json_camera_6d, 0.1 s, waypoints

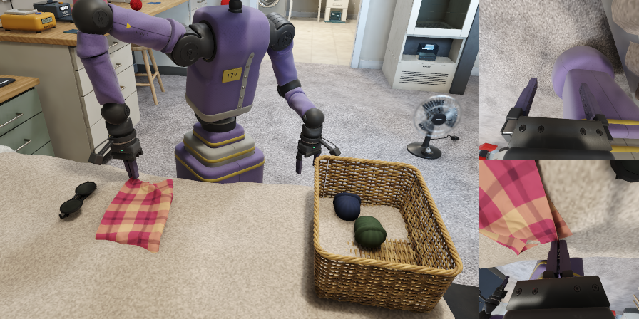R -286 39 987, 11 88 46, -93 -7 36, 2. L 228 24 1237, -2 86 51, -82 28 -50, 68. Camera 1148, 2 -86 -51
{"right": {"position": [-0.286, 0.039, 0.987], "rotation": [-0.345, 0.470, -0.812, -0.932, -0.066, 0.358], "gripper": 0.002}, "left": {"position": [0.228, 0.024, 1.237], "rotation": [0.572, 0.427, -0.701, -0.820, 0.278, -0.500], "gripper": 0.068}}

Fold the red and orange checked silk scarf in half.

{"right": {"position": [-0.291, 0.039, 0.985], "rotation": [-0.314, 0.479, -0.820, -0.935, -0.007, 0.354], "gripper": 0.000}, "left": {"position": [0.228, 0.024, 1.237], "rotation": [0.571, 0.427, -0.701, -0.821, 0.278, -0.499], "gripper": 0.068}}
